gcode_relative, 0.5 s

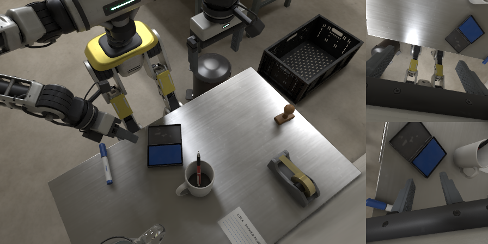R 424 -180 133, 30 46 -83, 77 39 50, 45. L 443 86 295, 0 0 -100, 0 -100 0, 110. Camera 778 -201 759, -43 24 -87, 54 84 -4

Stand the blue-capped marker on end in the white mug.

T1 G91 G1 X-44.6 Y-35.1 Z-19.1 A-15.4 B-1.1 C13.2 S57.2
